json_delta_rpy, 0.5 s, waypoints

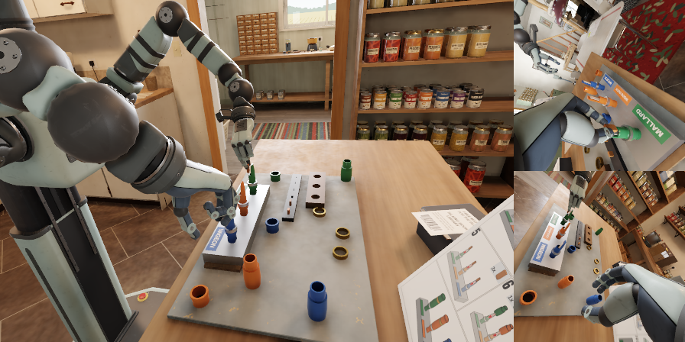R 562 -271 219, -2 1 -100, 58 81 0, 31, tips 12 18 104, 20 61 105, 5 62 105, -9 34 55. L 513 101 132, 21 -4 -98, -3 100 -5, 1, tips 12 -29 105, 13 -48 106, 5 -37 56, -8 -35 50. Base. Camera 717 -565 460, -23 86 -45, 97 22 -8

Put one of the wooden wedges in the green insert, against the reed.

{"right": {"position": {"x": 0.5, "y": -0.1, "z": -0.3}, "thumb": {"thumb_x": 0.1, "thumb_y": -0.2, "thumb_z": 0.0}, "index": {"index_x": 0.0, "index_y": -0.7, "index_z": 0.0}, "middle": {"middle_x": 0.0, "middle_y": 0.1, "middle_z": 0.0}, "ring": {"ring_x": 0.0, "ring_y": 0.0, "ring_z": 0.1}}, "left": {"position": {"x": 5.0, "y": -0.5, "z": -7.5}, "grip": 0.00, "thumb": {"thumb_x": 0.9, "thumb_y": -7.3, "thumb_z": -2.0}, "index": {"index_x": 1.0, "index_y": 7.6, "index_z": -2.0}, "middle": {"middle_x": 0.0, "middle_y": 0.1, "middle_z": 0.2}, "ring": {"ring_x": 0.0, "ring_y": 0.0, "ring_z": -0.1}}, "base": {"forward": 0.1, "left": 0.0, "turn_left": 0.0}}
